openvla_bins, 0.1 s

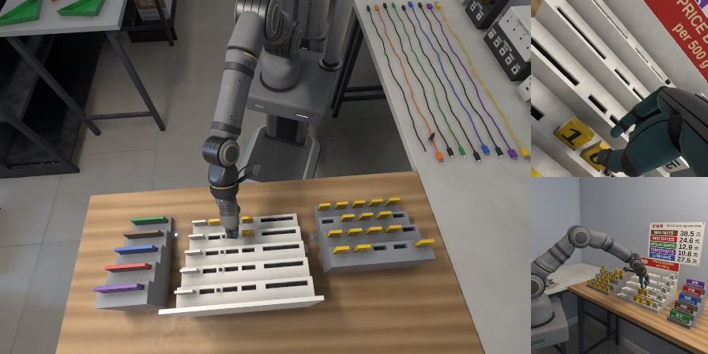R -77 133 721, 1 53 85, 4 85 -53, 9, tips 13 24 104, 13 55 106, 5 36 60. Base. Camera 1625, -1 -46 -89

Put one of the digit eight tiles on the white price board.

145 120 132 128 127 127 27 128 128 128 128 128 128 128 128 128 128 128 128
